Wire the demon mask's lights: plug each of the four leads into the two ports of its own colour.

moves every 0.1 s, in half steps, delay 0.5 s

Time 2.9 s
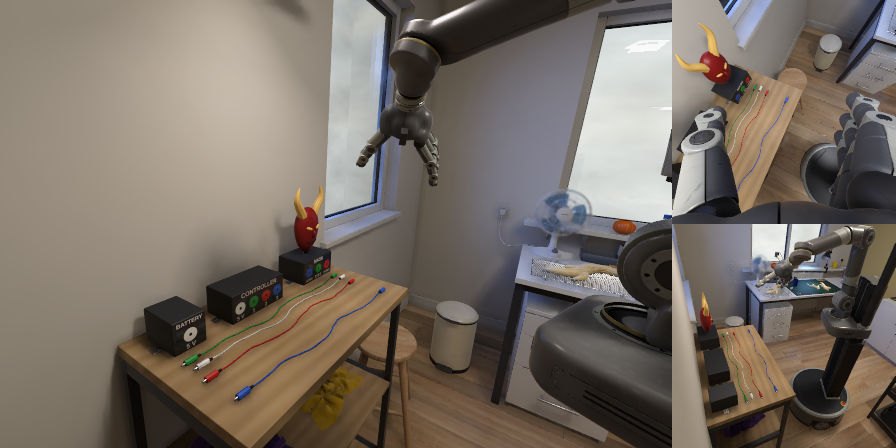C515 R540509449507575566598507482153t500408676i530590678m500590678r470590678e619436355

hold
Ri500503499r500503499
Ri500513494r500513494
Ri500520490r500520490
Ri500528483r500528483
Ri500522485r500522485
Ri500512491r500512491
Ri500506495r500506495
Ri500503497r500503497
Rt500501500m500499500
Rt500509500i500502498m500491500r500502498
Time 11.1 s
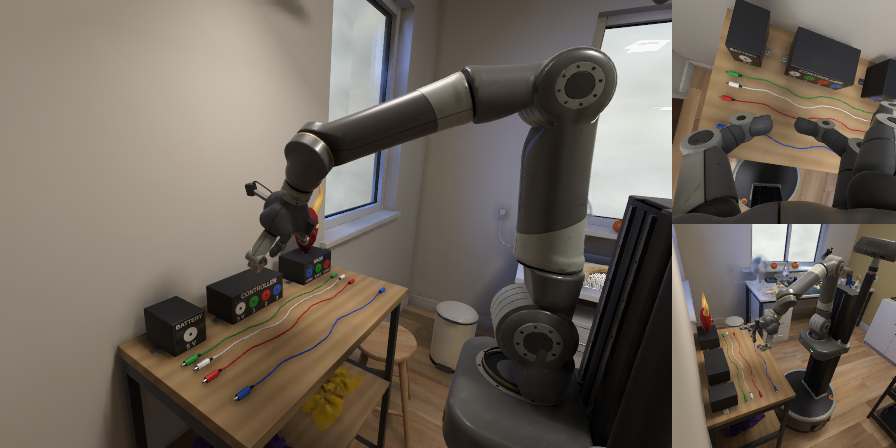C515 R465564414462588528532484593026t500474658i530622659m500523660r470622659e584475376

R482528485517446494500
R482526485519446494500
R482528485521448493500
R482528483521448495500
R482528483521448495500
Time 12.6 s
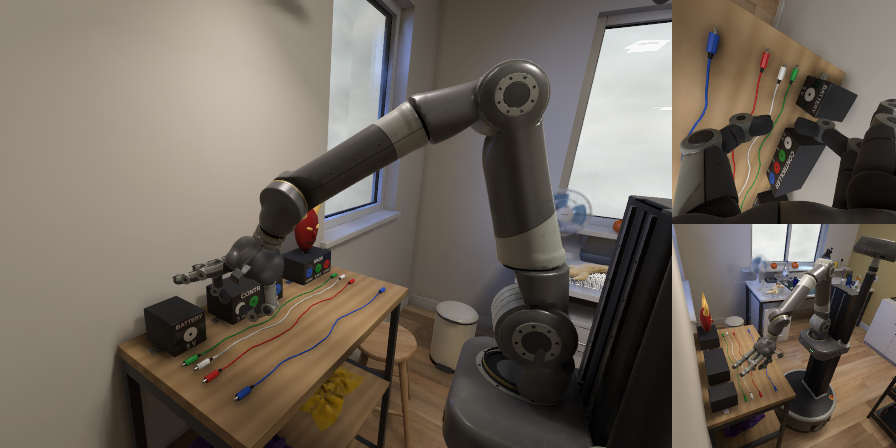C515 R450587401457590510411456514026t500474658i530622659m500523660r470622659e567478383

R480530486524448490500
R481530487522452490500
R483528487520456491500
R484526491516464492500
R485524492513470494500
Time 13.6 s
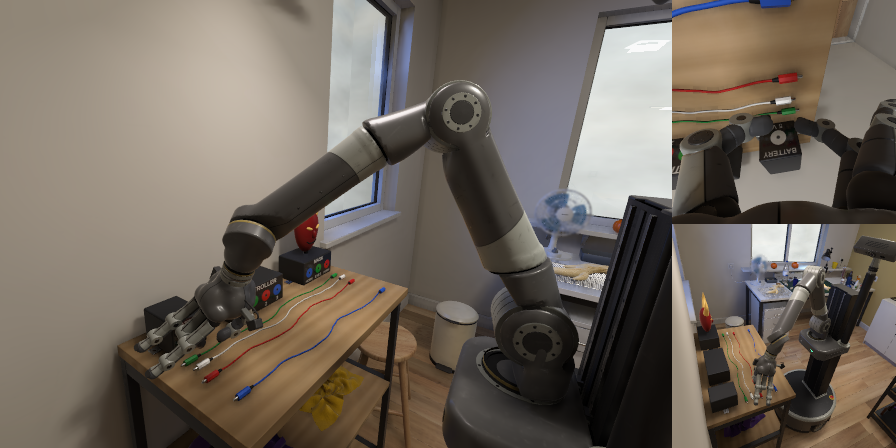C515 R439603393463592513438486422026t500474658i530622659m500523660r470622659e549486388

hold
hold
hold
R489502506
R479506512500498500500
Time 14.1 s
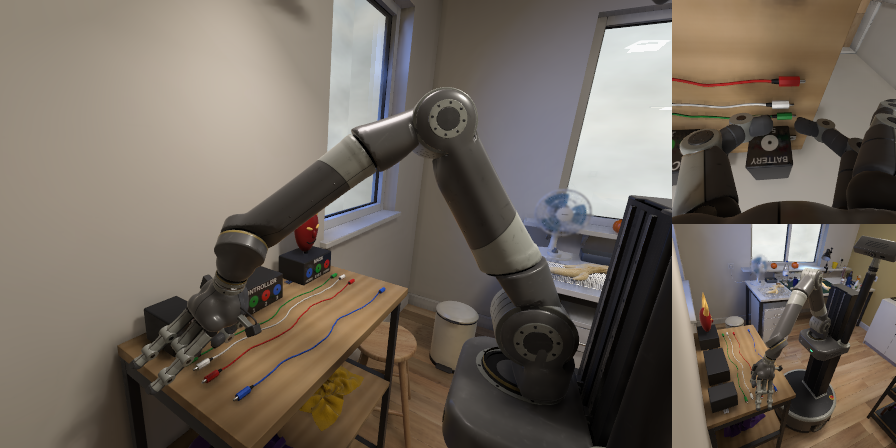C515 R437607393464592514446491416026t500474658i530622659m500523660r470622659e544488389

R472516516
R472524518
R481534513
R487538506
R494534502
R500524500
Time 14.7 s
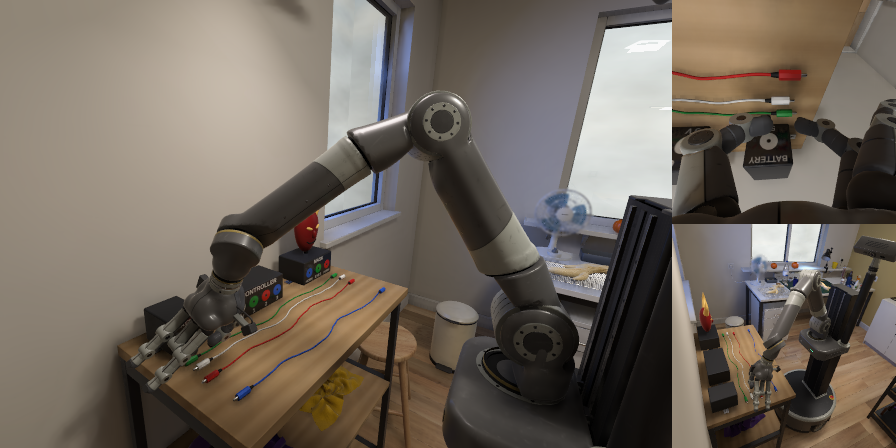C515 R434608395464592513447491416026t500474658i530622659m500523660r470622659e542490390

R508512497
R514504497
R521500499
R525500500
R526502502
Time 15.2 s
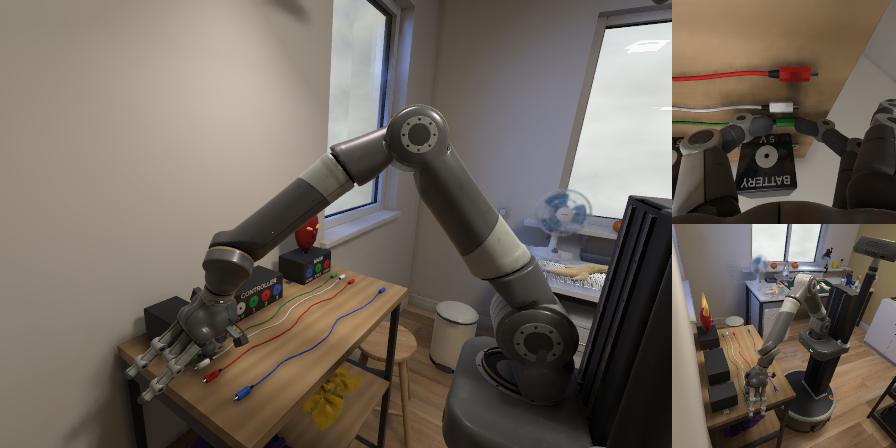C515 R430617397464593513446491416026t500474658i530622659m500523660r470622659e535495392

R520500504
R510500503
hold
hold
R500486500500498500500
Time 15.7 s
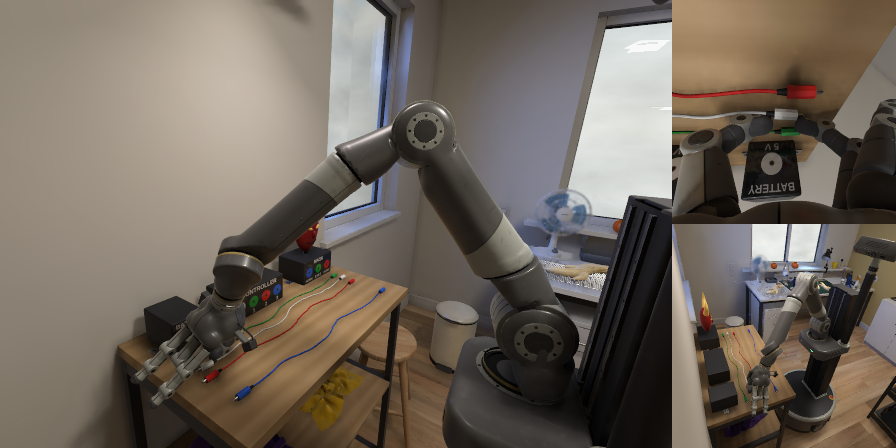C515 R435618396464592513447491416026t500474658i530622659m500524660r470622659e537493391

R500470500501496502500
R502454499503488503500
R504446501507478502500t500502500i500503497m500499500r500503497
R504454501510466503500t500504498i500502498m500496498r500502498
R504470501512458504500t500501500i500503497m500499500r500503497
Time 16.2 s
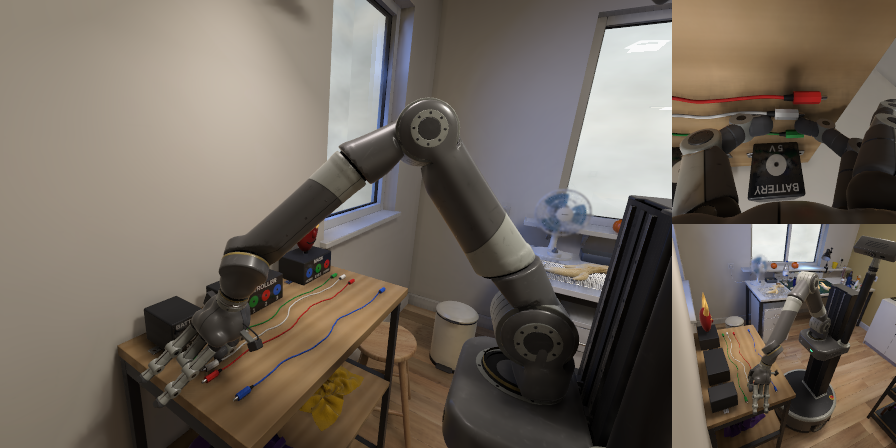C515 R437618397464592513447491416026t500474658i530622659m500524660r470622659e539492391

R504484501516452505500t500503499i500502498m500495498r500502498
R506492498520450504500t500505498i500498501m500492497r500498501
R504494499522450501500t500500501i500505496m500500501r500505496
R504494501520450497500t500499501i500503497m500503502r500503497
R504494501519450494500i500507494r500507494
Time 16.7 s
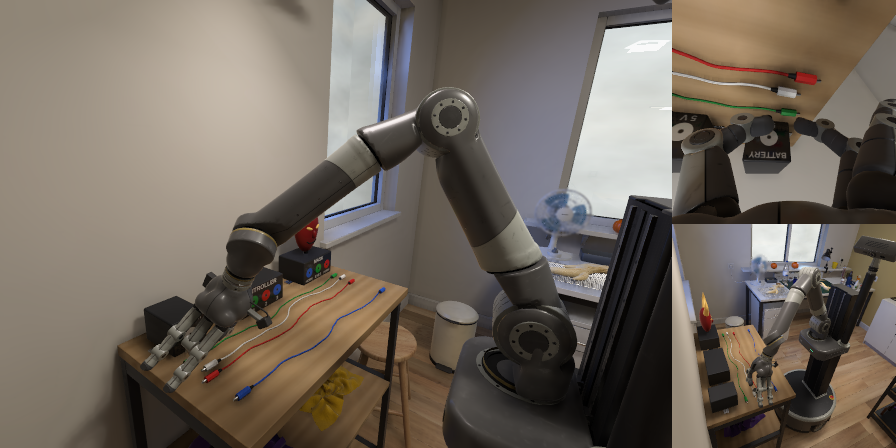C515 R437606397459591510466496406023t500476657i530621660m500522659r470621660e547488393

R504494501520450489500
R502494499516450484500t500499500
R502496499509452478500
R501496502506454473500
R500496500500454470500
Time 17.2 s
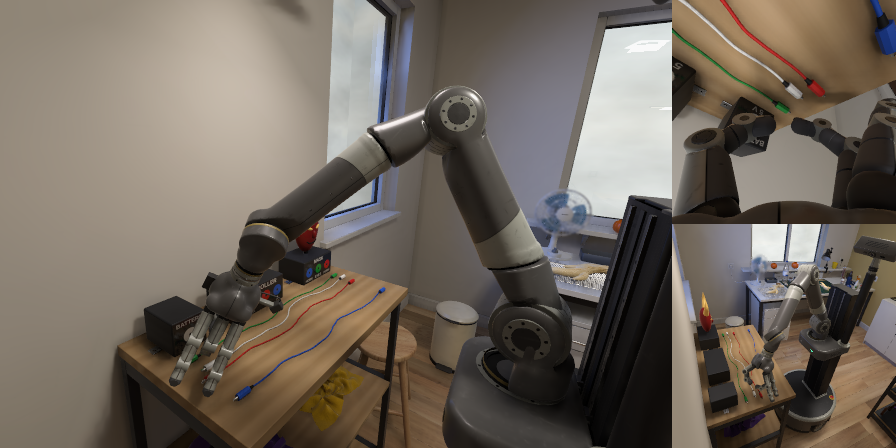C515 R439603397454589506514514402019t500477658i530620661m500520660r470620661e552486398

R498500501496458470500
R499506503495462472500
R500512500494468477500
R499514498494476481500
R498518501495484485500
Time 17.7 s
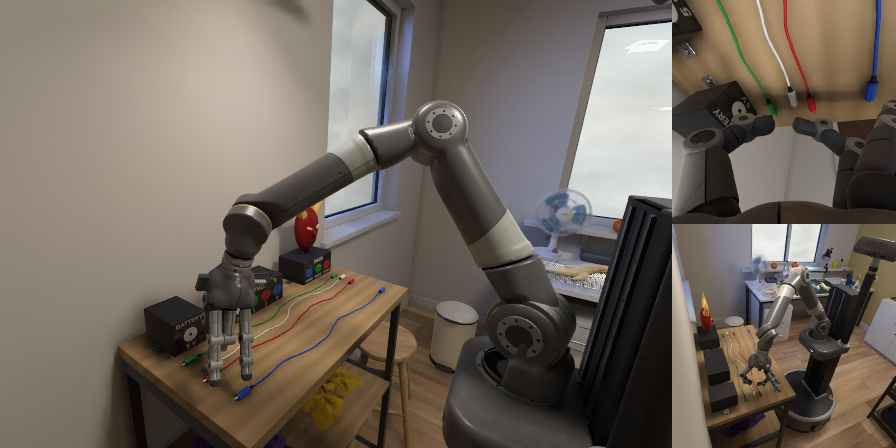C515 R440602396471596498560516422022t500477658i530624657m500521660r470624657e549492409

R498520501497490491500
R500516500
R502508499
R502504499500500500500
hold
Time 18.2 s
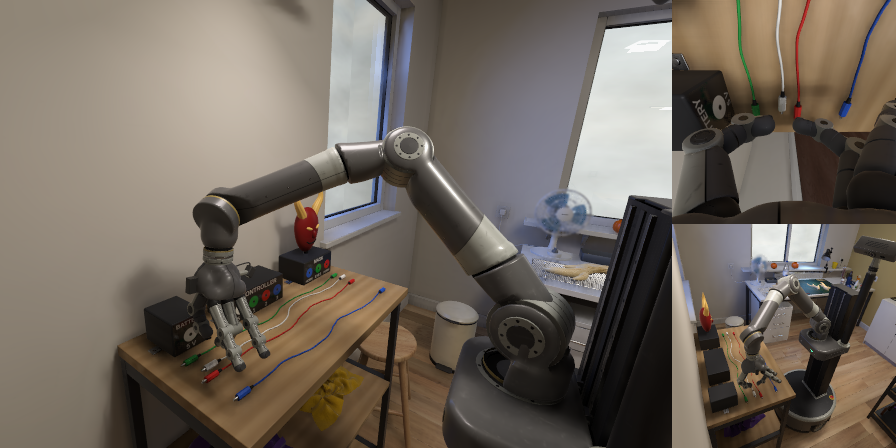C515 R440604396496599487583496444022t500477658i530625657m500521660r470625657e537504417

hold
hold
R497504499500504500500
R495512497500508500500
R495522497500506500500
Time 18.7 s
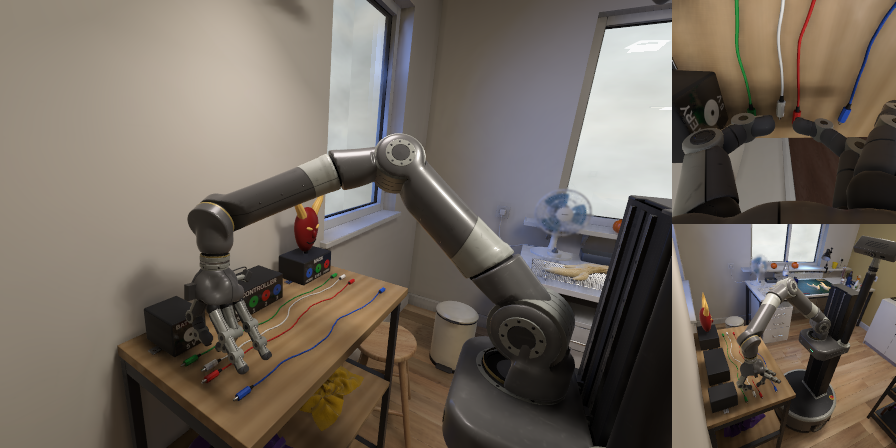C515 R440607396499599486584493447022t500477658i530625657m500521660r470625657e534507418

R497530499500504500500
R500532500
R500530500
R500524500
R500518500
R500514500
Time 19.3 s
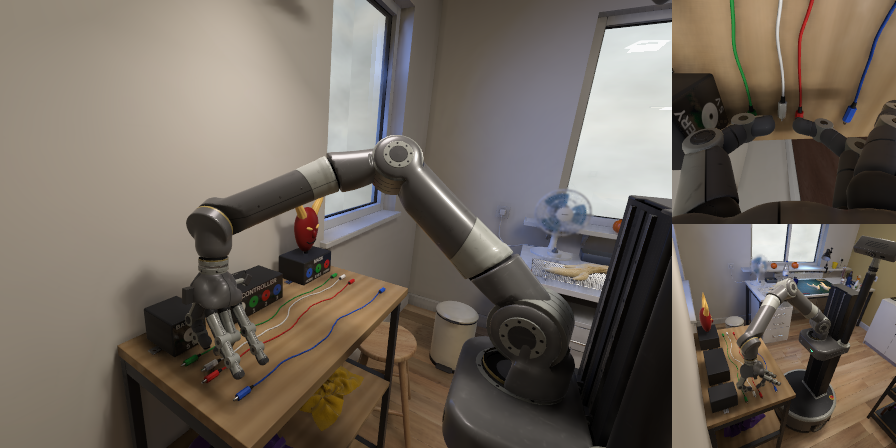C515 R439610396499599486582493444022t500477658i530625657m500521660r470625657e532508418

R500512500
R502510499
hold
hold
R499506498t500504501m500496500
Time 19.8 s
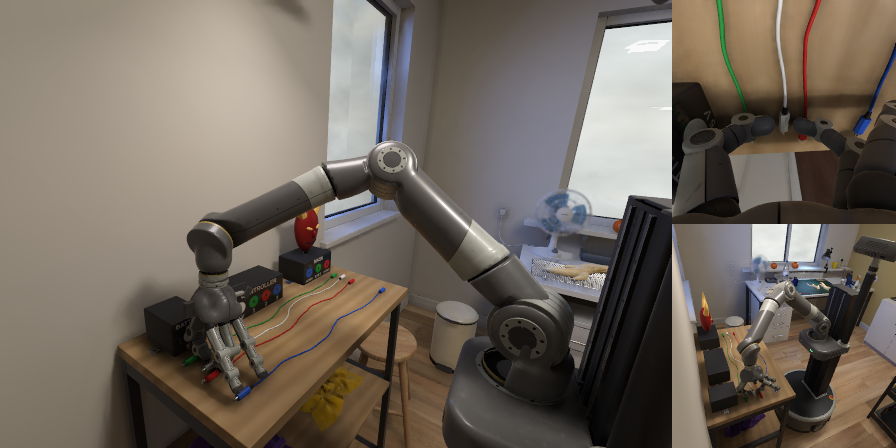C515 R439617396499599486582493443022t500477658i530625657m500521660r470625657e530511419

R499504498t500505500m500495500
Rm500495500
Rt500504500m500495500
Rm500495500
Rt500503500m500495500
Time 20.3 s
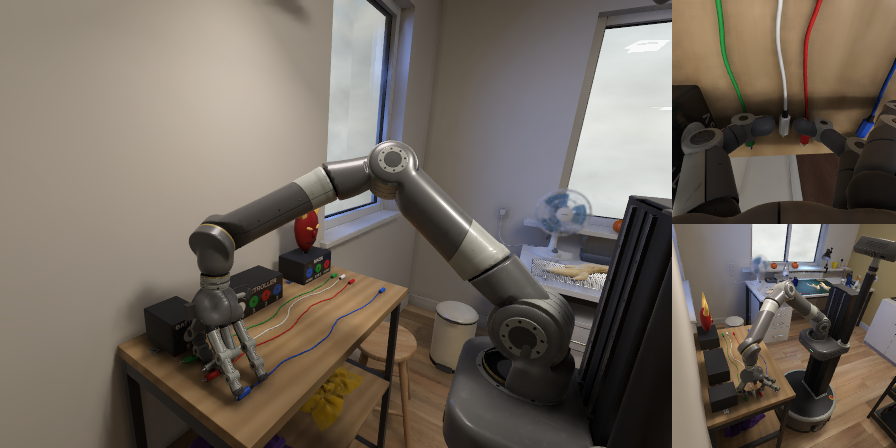C515 R439618396498599487582494443021t500477657i530625657m500521660r470625657e531511419

Rt500503500m500501500
Rt500502499m500496498
Rt500501499i500498502r500498502
Rt500501499i500497502m500494498r500497502
Ri500497503r500497503
